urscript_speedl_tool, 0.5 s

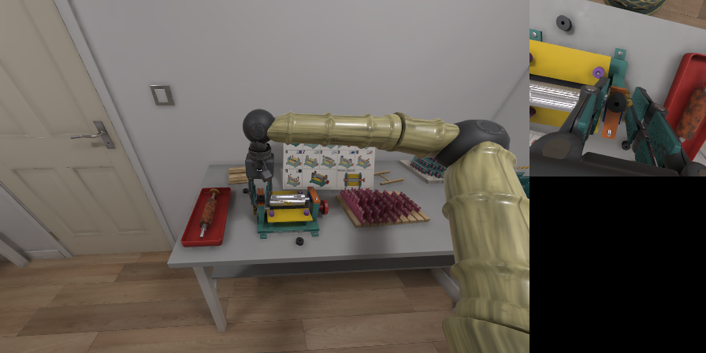R -14 375 452, 0 100 0, -100 0 4, 34. Base. Camera 511, 0 55 83, 100 0 0

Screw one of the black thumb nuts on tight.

speedl(in_tool([0.000, -0.001, 0.000, 0.00, 0.00, -1.90]), a=5)
rq_move(177)
set_base([0.000, 0.000, 0.000])
